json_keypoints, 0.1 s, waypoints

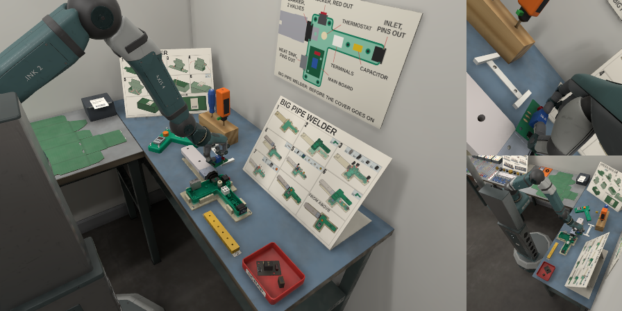R 101 -585 866, -5 -9 -99, 13 -99 8, 9, tips 18 30 107, 18 63 108, 7 45 62. Base. Camera -617 -164 1520, 66 -44 -61, -55 -83 1
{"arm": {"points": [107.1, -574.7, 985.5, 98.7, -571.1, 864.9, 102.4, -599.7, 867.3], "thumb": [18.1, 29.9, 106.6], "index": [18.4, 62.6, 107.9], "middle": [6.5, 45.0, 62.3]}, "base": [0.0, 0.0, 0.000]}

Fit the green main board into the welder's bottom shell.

{"arm": {"points": [76.7, -531.2, 984.4, 68.4, -530.9, 864.3, 70.7, -550.7, 865.7], "thumb": [18.4, 33.7, 103.9], "index": [19.3, 56.2, 105.2], "middle": [6.5, 45.0, 62.2]}}
